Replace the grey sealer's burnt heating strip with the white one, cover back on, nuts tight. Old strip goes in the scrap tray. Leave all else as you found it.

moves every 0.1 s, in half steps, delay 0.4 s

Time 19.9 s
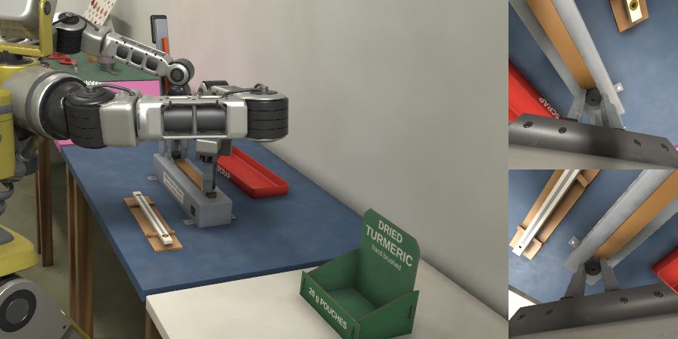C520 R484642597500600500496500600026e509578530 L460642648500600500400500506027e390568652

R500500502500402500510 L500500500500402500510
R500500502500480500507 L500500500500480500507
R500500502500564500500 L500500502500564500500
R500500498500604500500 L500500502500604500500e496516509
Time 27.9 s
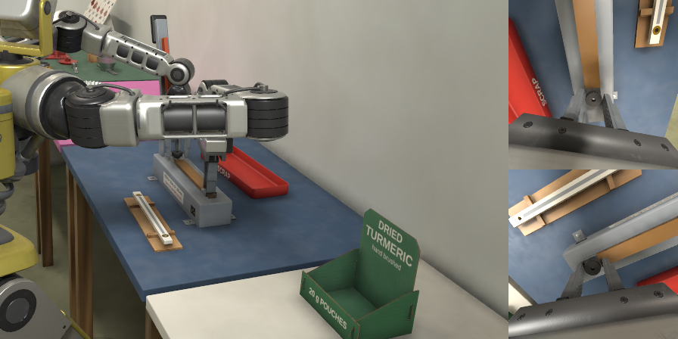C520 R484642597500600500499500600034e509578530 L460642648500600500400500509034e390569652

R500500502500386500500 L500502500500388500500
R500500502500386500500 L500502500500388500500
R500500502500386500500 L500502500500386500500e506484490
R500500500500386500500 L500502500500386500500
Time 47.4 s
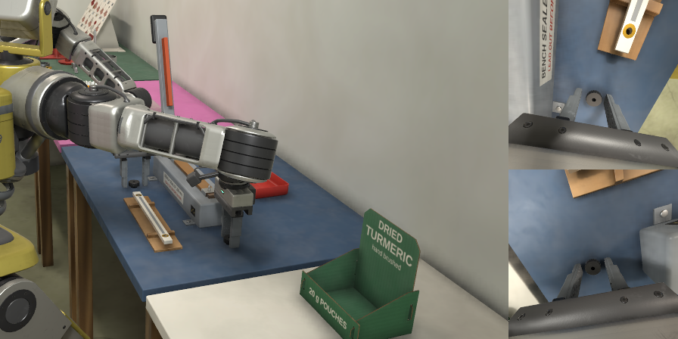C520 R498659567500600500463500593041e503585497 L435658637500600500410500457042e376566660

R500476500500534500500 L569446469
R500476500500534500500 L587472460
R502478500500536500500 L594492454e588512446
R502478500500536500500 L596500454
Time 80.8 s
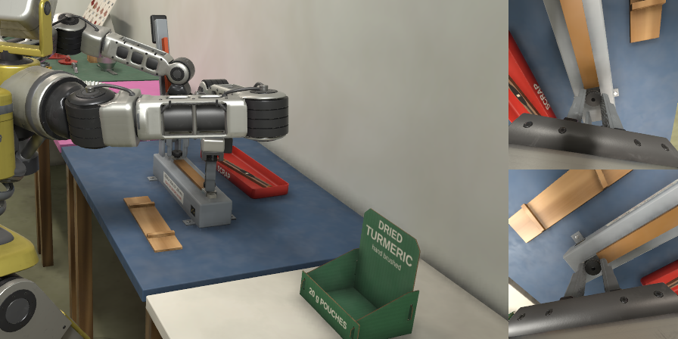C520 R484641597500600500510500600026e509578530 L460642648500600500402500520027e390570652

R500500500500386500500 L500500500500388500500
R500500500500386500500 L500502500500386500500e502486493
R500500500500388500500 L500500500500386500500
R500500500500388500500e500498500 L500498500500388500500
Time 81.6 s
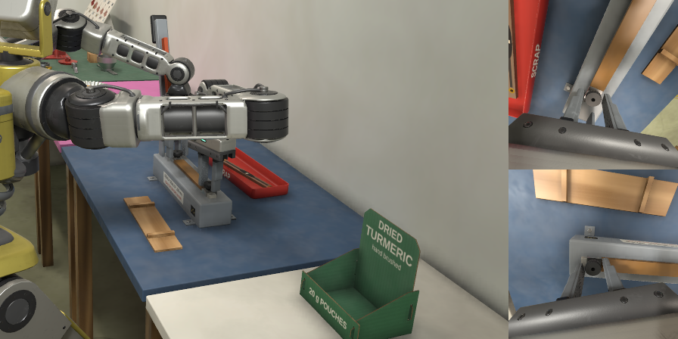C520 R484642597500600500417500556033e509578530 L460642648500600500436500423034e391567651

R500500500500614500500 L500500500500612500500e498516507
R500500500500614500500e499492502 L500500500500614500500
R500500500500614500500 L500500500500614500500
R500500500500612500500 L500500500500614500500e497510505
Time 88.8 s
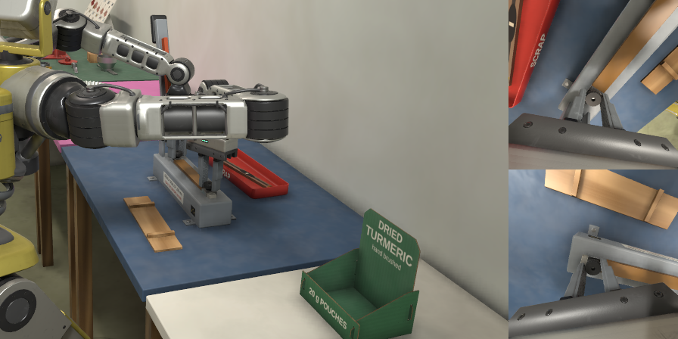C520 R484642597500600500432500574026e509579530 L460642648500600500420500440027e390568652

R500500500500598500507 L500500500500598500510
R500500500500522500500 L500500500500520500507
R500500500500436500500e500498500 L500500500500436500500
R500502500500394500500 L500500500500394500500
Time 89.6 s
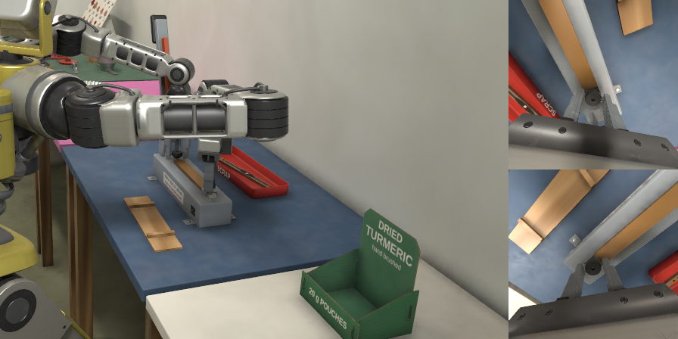C520 R484642597500600500486500599033e509578530 L460642648500600500400500495034e390570652

R500500500500402500490 L500498500500402500490e504484493
R500500500500480500500 L500500500500480500500
R500500500500564500500 L500500500500564500500
R500500500500606500500 L500500500500606500500e497510505
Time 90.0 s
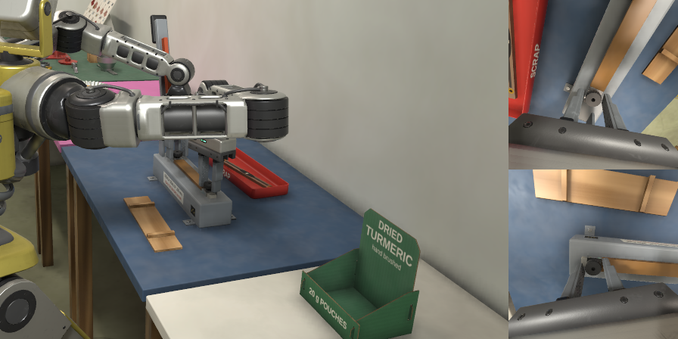C520 R484642597500600500417500556033e509578530 L460642648500600500436500423034e390568651

R500500500500612500500 L500500500500612500500
R500500500500612500500 L500500500500612500500
R500500500500614500500e500496500 L500500500500614500500
R500500500500614500500 L500500500498614500500
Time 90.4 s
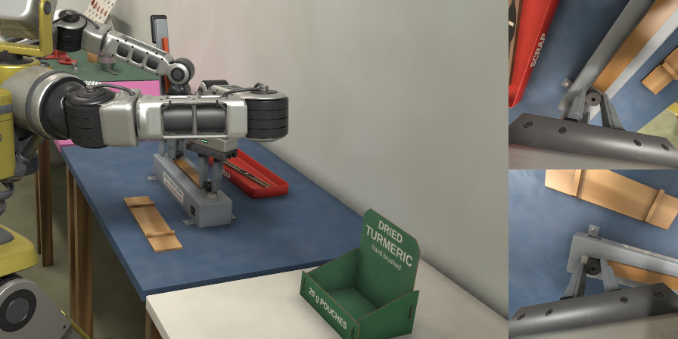C520 R484642597500600500433500574026e509578530 L460642648500600500420500440027e390568651

R500500500500606500500 L500500500498606500500e499508502
R500500500500566500500 L500500500500566500500
R500500500500524500500 L500500500500524500500
L500500500500504500500
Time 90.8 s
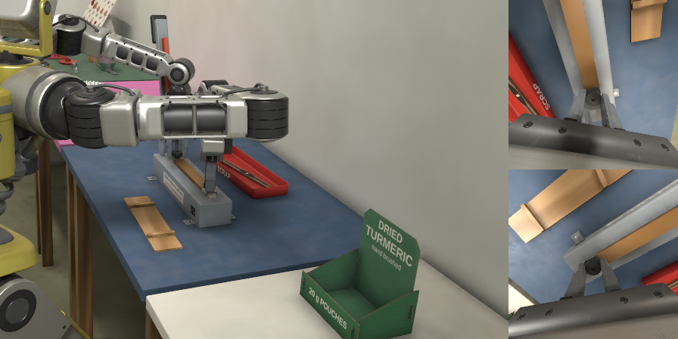C520 R484642597500600500510500600027e509578530 L460642648500600500402500520027e390571653

hold
R500500500500492500510 L500500500500492500510
R500500500500454500507e499494502 L500500500500454500507
R500500500500412500500 L500500500500412500500
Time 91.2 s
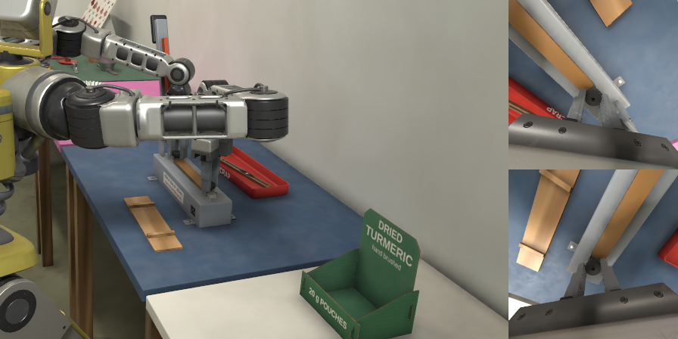C520 R484642597500600500538500592027e509578530 L460642648500600500412500547027e390572653

R500500500500392500500 L500500500500392500500e501488496
R500500500500388500500 L500500500500388500500
R500500500500386500500 L500500500500386500500
R500500500500386500500 L500500500500386500500e504484493
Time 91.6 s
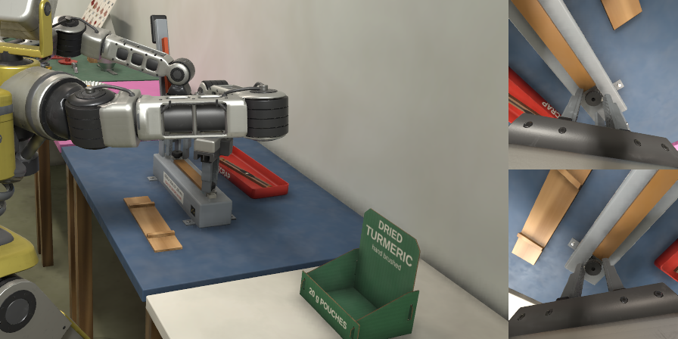C520 R484642597500600500516500599034e509578530 L460642648500600500403500526037e390571653

R500500500500388500500 L500500500502388500500
R500500500500404500490e500496500 L500500500502402500490
R500500500500480500500 L500500498500480500500
R500500502500562500500 L500500500500564500500
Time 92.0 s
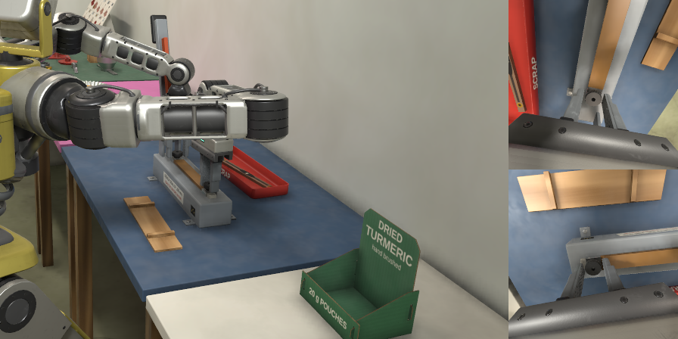C520 R484642597500600500430500572034e509579530 L460642648500600499422500438034e390568651

R500500500500604500500 L500500500500604500500e498514507
R500500500500614500500 L500500500498612500500
R500500500500614500500e499494502 L500500500498614500500e497510505
R500500500500614500500 L500500500500614500500
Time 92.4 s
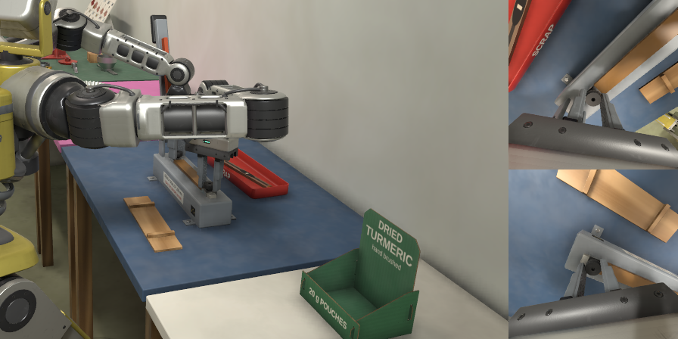C520 R484642597500600500419500558027e509578530 L460642648500600500434500425027e390568651

R500500500500612500500 L500500500500614500500
R500500500500598500510 L500500500500598500507
R500500500500520500507 L500500500500520500500e498500500
R500500500500436500500 L500500500500436500500
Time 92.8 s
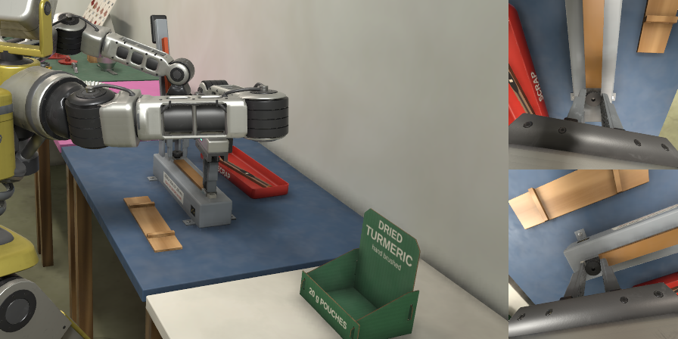C520 R484642597500600500489500599027e509578530 L460642648500600500400500499027e390570652

R500500500500396500500e500496500 L500500500500396500500e504484493
R500500500500388500500 L500500500500388500500
R500500500500386500500 L500500500500386500500
R500500500500386500500 L500500500500386500500e502486493
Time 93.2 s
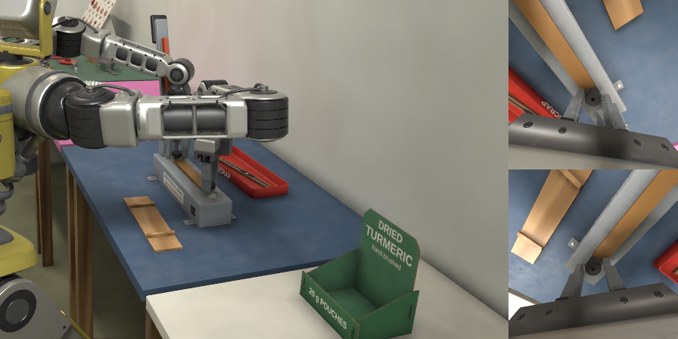C520 R484642597500600500506500600034e509578530 L460642648500600500401500516034e390571653

R500500500498388500500 L500500500500388500500
R500500500500402500490e500498500 L502498500500402500490
R500500500500480500500 L500500500500480500500
R500500500500564500500 L500500500500564500500e497504503
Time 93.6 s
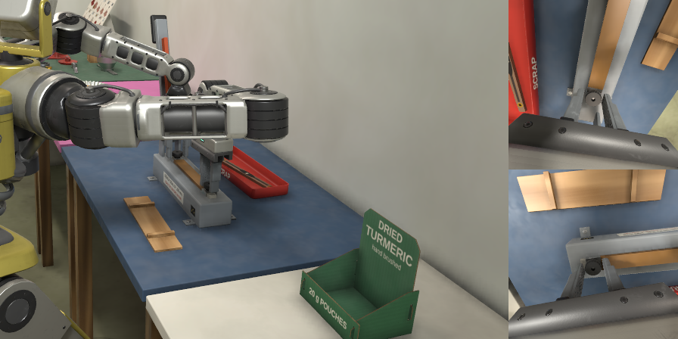C520 R484642597500600501430500572034e509579530 L460642648500600500422500438034e390568651

R500500500500604500500 L500500500500604500500
R500500500500612500500e499492502 L500500500500612500500
R500500500500614500500 L500500500500614500500
R500500500500614500500 L500500500500614500500e497510505
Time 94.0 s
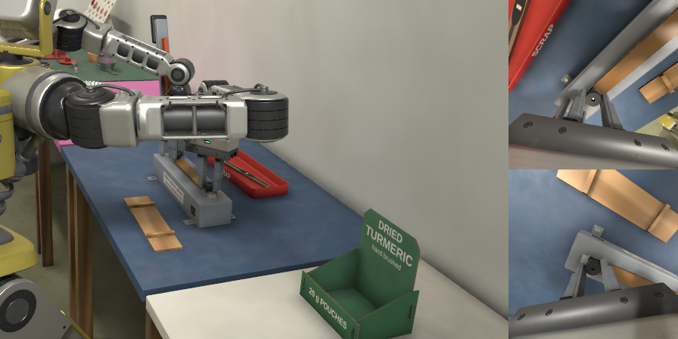C520 R484642597500600500419500559027e509578530 L460642648500600500434500425027e391568651

R500500500500614500500 L500500500498612500500
R500500500500598500510 L500500500498598500510
R500500500500520500507 L500500500500520500507e500500500
R500500500500436500500 L500500500500436500500
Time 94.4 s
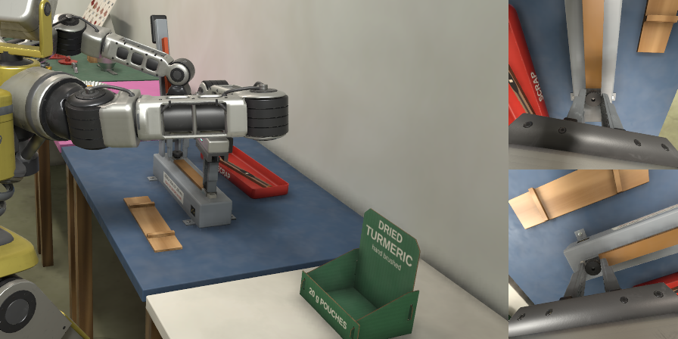C520 R484642597500600500489500599027e509578530 L460642648500600500400500499027e390571652

R500500500500396500500 L500500500500396500500
R500500500500388500500e500498502 L500500500500388500500e502484493
R500500500500386500500 L500500500500386500500
R500500500500386500500 L500500500500386500500
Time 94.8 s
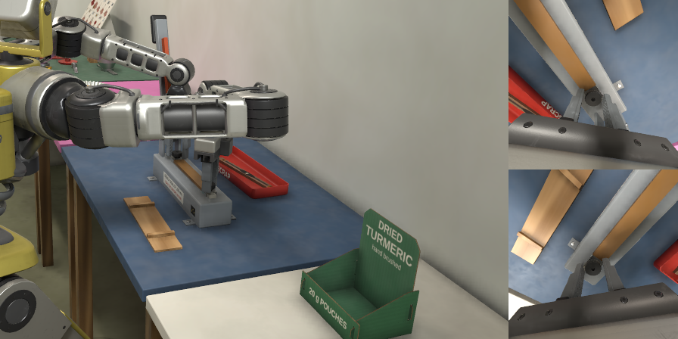C520 R484642597500600500506500600034e509578530 L460642648500600500401500516034e390571653

R500500500500388500500 L500502500500388500500e502486493
R500500500500402500490 L500500500500402500490
R500500500500480500500 L500498498500480500500
R500500500500564500500e499492502 L500500500500564500500
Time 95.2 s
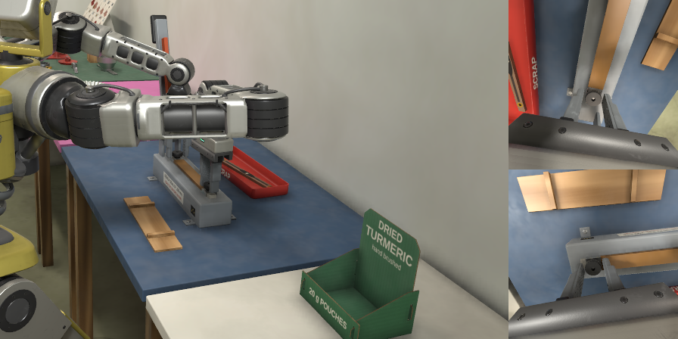C520 R484642597500600500430500572034e509578530 L460642648500600500422500438034e390569652

R500500500500604500500 L500500500500606500500e497510505
R500500500500612500500 L500500500500612500500
R500500500500614500500 L500500500500612500500
R500500500500614500500 L500500500500614500500e497512505
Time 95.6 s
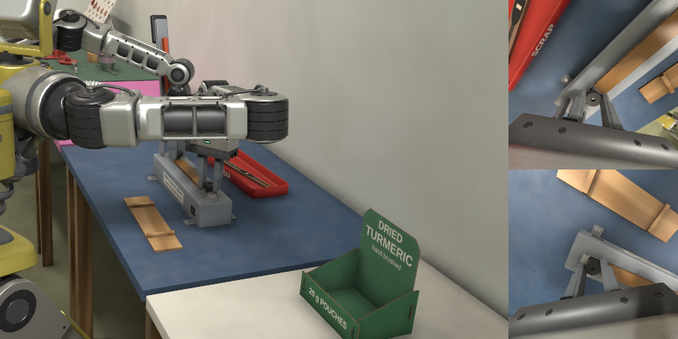C520 R484642597500600500419500559026e509578530 L460642648500600500434500425027e390568651

R500500500500614500500 L500500500500614500500
R500500500500598500507 L500500500500598500507
R500500500500520500500 L500500500498520500500e500500500
R500500500500436500500 L500500500500436500500
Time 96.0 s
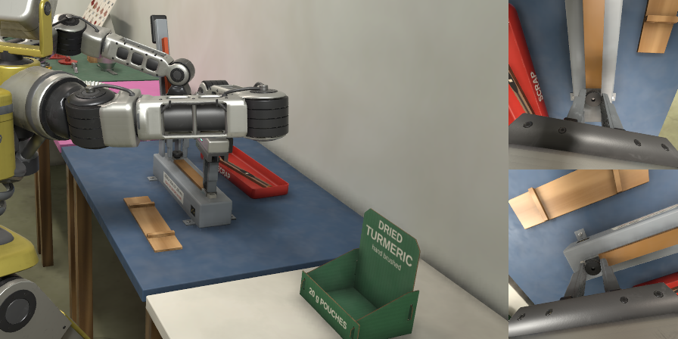C520 R484642597500600500489500599026e509578530 L460642648500600500400500499027e390571652

R500502500500396500500e500496500 L500500500500396500500
R500502500500388500500 L500500500500388500500
R498500500500386500500 L500500502500386500500e502484493
R500500500500386500500 L500500500500386500500
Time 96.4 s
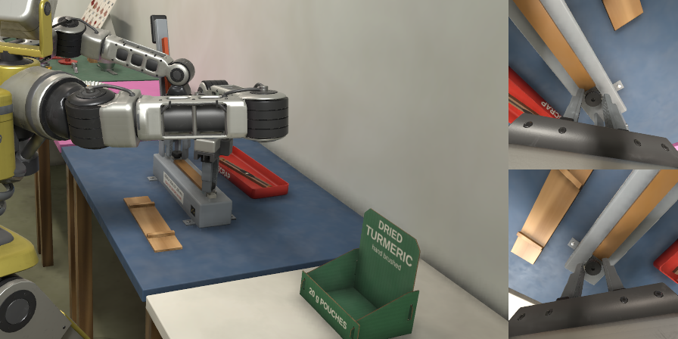C520 R484642597500600500506500600033e509578530 L460642648500600500401500516034e390571653

R500500500500388500500 L500500498500388500500
R500500500500402500490 L500500500500402500490
R500500500500480500500e499494502 L500500500500480500500e501494498
R500500500500564500500 L500500500500564500500
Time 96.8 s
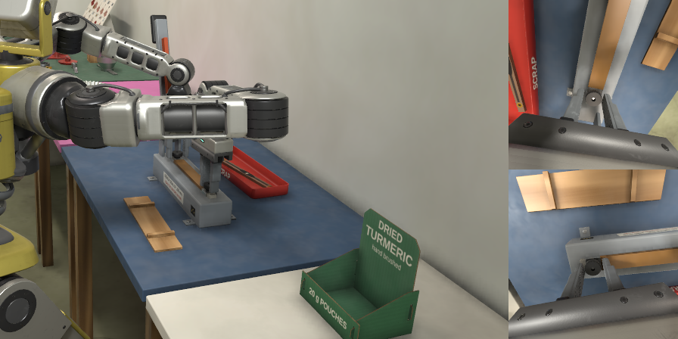C520 R484642597500600501430499572033e509578530 L460642648500600500422500438034e390568651

R500500500500604500500 L500500500500604500500
R500500500500612500500 L500500500500612500500e497512505
R500500500500614500500 L500500500500614500500
R500500500500614500500e500494500 L500500500500614500500
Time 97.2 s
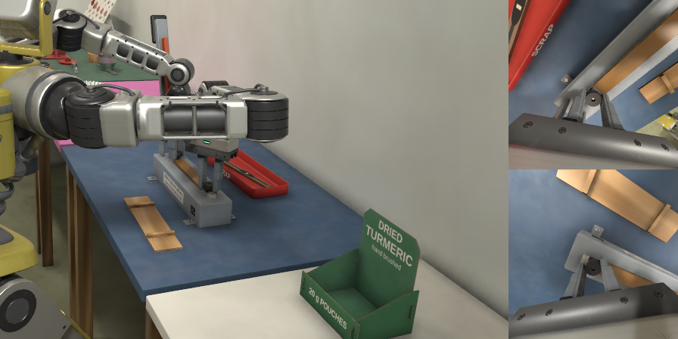C520 R484642597500600500419500559027e509578530 L460642648500600500434500425027e391568651

R500500500500612500500 L500500500500614500500
R500500500500606500500 L500500500500606500500
R500500500500568500500 L500500500500566500500
L500500500500524500500
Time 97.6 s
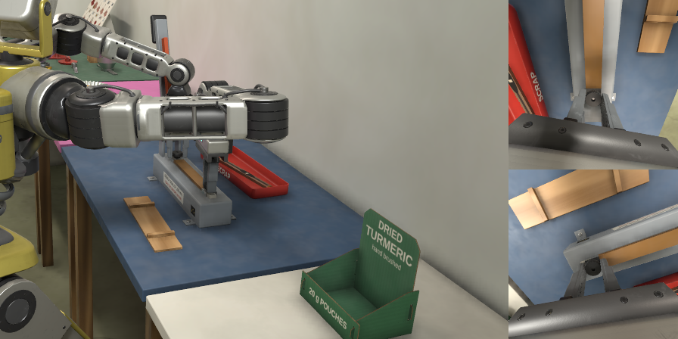C520 R484642597500600500479500598027e509579530 L460642648500600500401500488027e390570652

hold
hold
R500498500500454500510 L500500500500454500510e501488496
R500498500500408500507 L500500500500408500507
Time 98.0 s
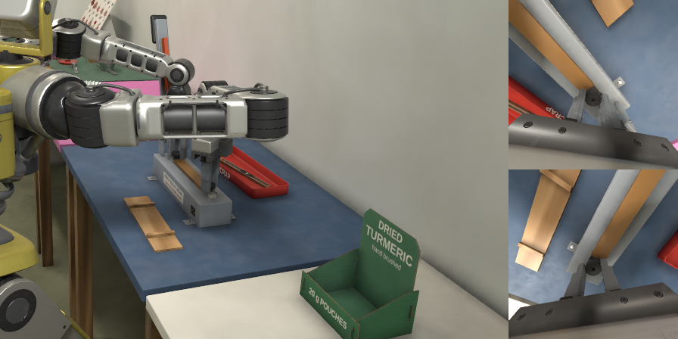C520 R484642597500600500538500592027e509578530 L460642648500600500412500547027e389573653

R500498500500388500500e499494502 L500498500500388500500
R500502500498386500500 L500500500500386500500e502484493
R500500500500386500500 L500500500500386500500
R500500500500388500500 L500500500500388500500
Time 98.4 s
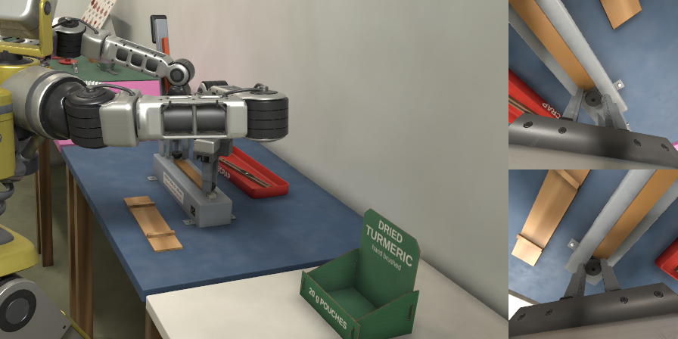C520 R484642597500600501507499600034e509579530 L460642648500600500401500517034e390571653

R500500500500388500500 L500500500500388500500e502486493
R500500500500402500490 L500500500500402500490
R500500500500480500500 L500500500500478500500
R500500500500564500500e500496500 L500500500500564500500
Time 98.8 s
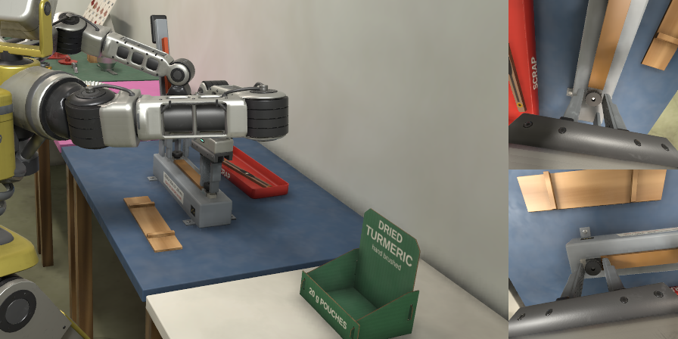C520 R484642597500600500430500572034e509578530 L460642648500600500422500438034e390569652

R500500500500604500500 L500500500500606498500
R500500500500612500500 L500500500500612498500e496510507
R500500500500614500500 L500500500500612500500
R500500500500614500500e500496500 L500500500500614500500
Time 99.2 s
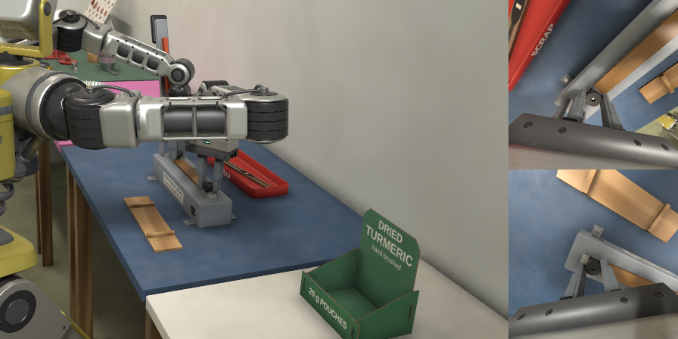C520 R484642597500600500419500559027e509579530 L460642648500600500434500425027e391568651

R500500500500612500500 L500500500500614500500
R500500500500598500507 L500500500500598500510
R500500500500522500500 L500500500500520500507e500496498
R500500500500438500500e499494502 L500500500500436500500
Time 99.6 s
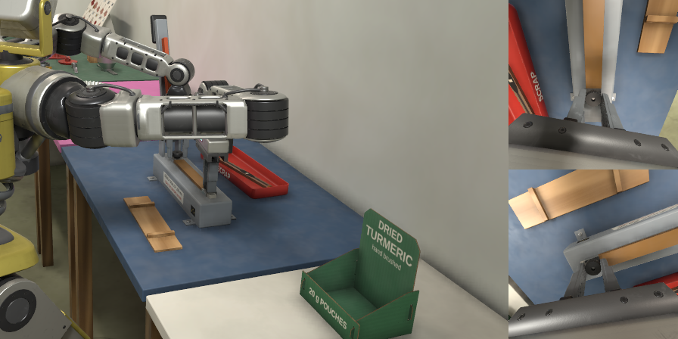C520 R484642597500600500489500599027e509578530 L460642648500600500400500499027e390571653

R500500500500394500500 L500500500500396500500
R500500500500386500500 L500500500500388500500
R500500500500386500500 L500500500500386500500
R500500500500388500500 L500500500500386500500e504484493
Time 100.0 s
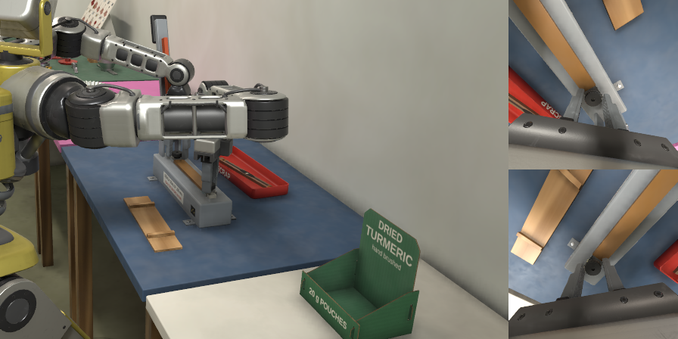C520 R484642597500600500507500600034e509578530 L460642648500600500401500516034e390571653

R500500500500388500500 L500500500500388500500
R500500500500402500490e500496500 L500500500500402500490
R500500500500480500500 L500500500500480500500
R500500500500564500500 L500500500500564500500
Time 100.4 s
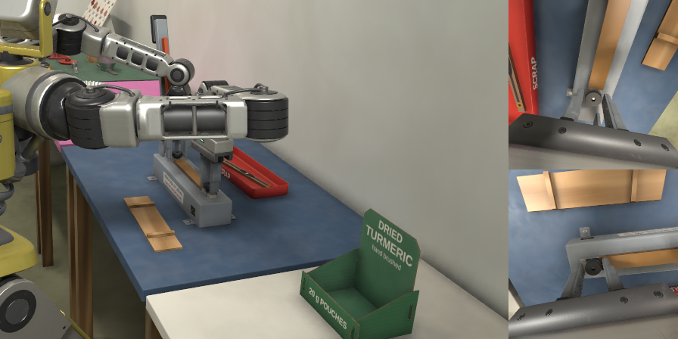C520 R484642597500600500438500579034e509578530 L460642648500600500416500446034e390570652

R500500500500604500500 L500500500500604500500e497510505
R500500500500612500500 L500500500500612500500
R500500500500614500500 L500500500500614500500
R500500500500614500500e499494502 L500500500500614500500e497512505
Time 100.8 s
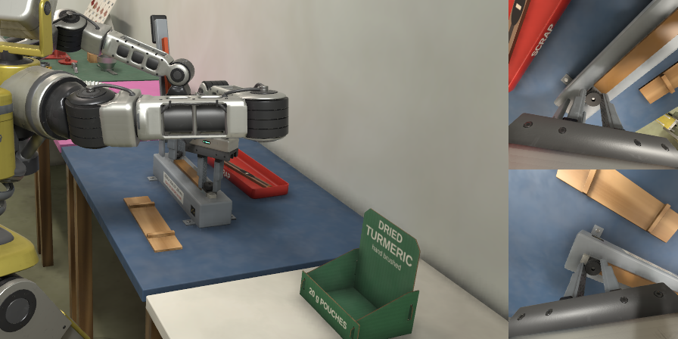C520 R484642597500600500414500551027e509578530 L460642648500600500441500419027e391568651

R500500500500612500500 L500500500500614500500
R500500500500598500507 L500500500500598500507
R500500500500522500500 L500500500498520500500e500500500
R500500500500438500500 L500500500500436500500
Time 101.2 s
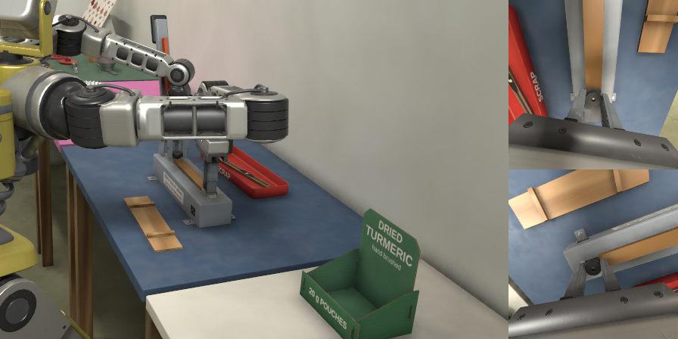C520 R484642597500600500489500599027e509578530 L460642648500600500400500499027e390571653

R500500500500394500500 L500498500500396500500
R500500500498386500500e500498502 L500500498500388500500e503488495
R500500500498386500500 L500500500500386500500
R500500500500388500500 L500500500500386500500e504484493
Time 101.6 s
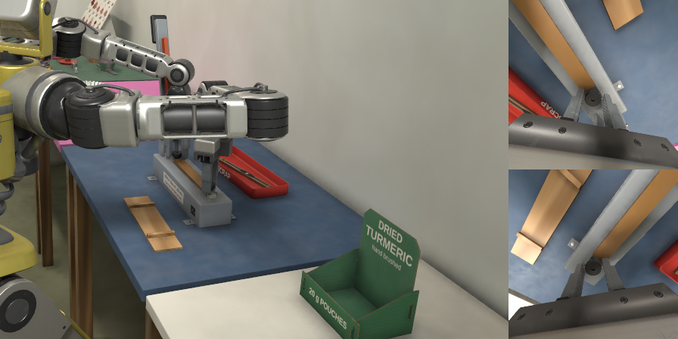C520 R484642597500600500516500599034e509578530 L460642648500600500403500526034e390572653

R500500500500388500500 L500500500500386500500
R500500500500402500490 L500500500500402500490
R500500500500478500500e500496500 L500500500500480500500
R500500500500562500500 L500500500500564500500
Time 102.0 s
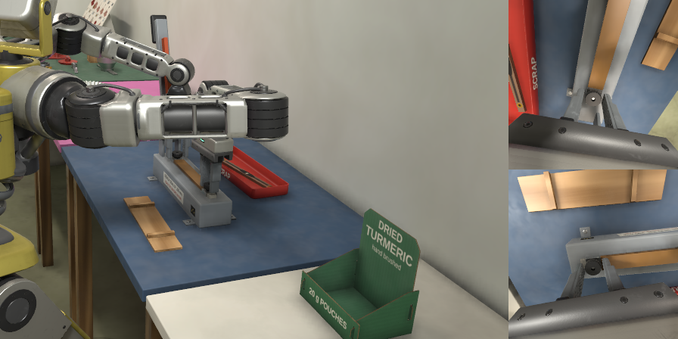C520 R484642597500600500431500572034e509578530 L460642648500600500422500438034e390569652

R500500500500606500500 L500500500500606500500e497510505
R500500500500614500500 L500500500500614500500
R500500500500614500500e499496502 L500500500500612500500
R500500500500614500500 L500500500500612500500e495512505
